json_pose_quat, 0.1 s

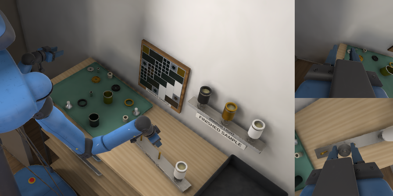R 502 -532 139, 42 -10 -90, -25 -97 -1, 43. L 518 272 233, 94 12 -32, 12 -99 0, 42. Base. Camera -368 -1125 1573, 54 42 -73, 68 -73 8
{"right": {"position": [0.502, -0.532, 0.139], "rotation": [0.024, 0.968, -0.121, 0.220], "gripper": 0.043}, "left": {"position": [0.518, 0.272, 0.233], "rotation": [0.035, -0.810, -0.052, -0.583], "gripper": 0.042}, "base": [0.000, 0.000, 0.000]}

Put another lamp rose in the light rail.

{"right": {"position": [0.502, -0.564, 0.136], "rotation": [0.027, 0.966, -0.131, 0.223], "gripper": 0.030}}
